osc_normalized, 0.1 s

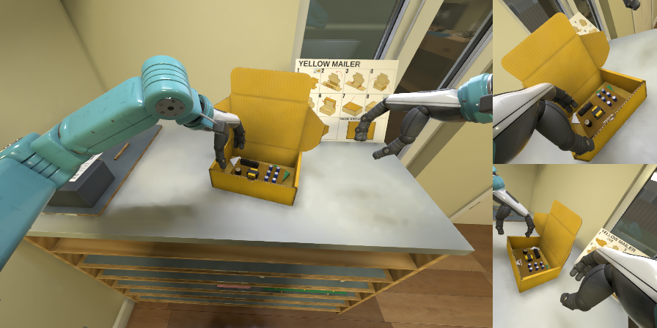R 527 -147 1087, -5 30 -95, 87 48 11, 37, tips 15 22 124, 21 73 125, 4 74 125. L 509 145 1017, 0 -11 -99, -98 21 -2, 67, tips 15 -6 125, 21 -88 126, 4 -87 125. Base. Head 14 43. Camera 170 21 1314, 71 18 -68, 25 -97 0

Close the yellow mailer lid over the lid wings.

[0.108, 0.023, -0.018, 0.016, 0.026, -0.099, 0.34, -0.001, 0.016, 0.000, 0.000, -0.014, 0.000, 0.000, -0.015, 0.000, 0.023, 0.143, 0.035, -0.062, 0.001, -0.035, -0.26, 0.000, 0.000, 0.000, 0.000, 0.008, 0.000, 0.000, 0.006, 0.000, 0.000, 0.000, 0.000, 0.000, 0.000]
